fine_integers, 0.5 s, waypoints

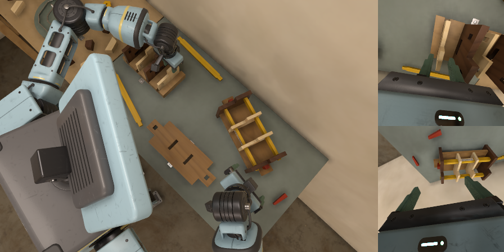R 448 -299 302, 49 -1 -87, -1 100 -2, 110. L 519 230 139, 0 0 -100, -16 99 0, 36. Base. Camera 289 -210 1137, 14 19 -97, 81 -59 0
44828,-29878,30215,-202,26255,-160,11000,51855,22980,13913,2581,-31270,43,3629,0,0,0

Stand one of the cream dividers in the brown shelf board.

44830,-29904,30206,-202,26255,-161,11000,51906,22902,10425,2582,-31270,-157,3628,0,0,0
